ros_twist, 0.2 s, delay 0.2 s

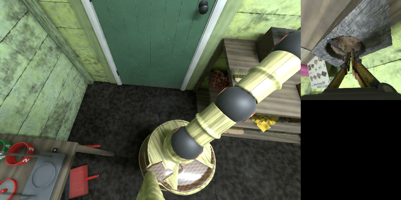R 249 -916 985, 15 -55 -82, 97 26 1, 2. Base. Head -25 64. Camera 29 156 1482, 39 -18 -90, -42 -91 0

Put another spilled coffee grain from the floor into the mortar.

twist: {linear: {x: 0.000, y: 0.000, z: 0.000}, angular: {x: 0.00, y: 0.00, z: 0.00}}
gripper: {position: 0.006}
cmd_vel: {linear: {x: 0.000, y: 0.000}, angular: {z: 0.00}}
head: {pan: 0.00, tilt: 0.00}
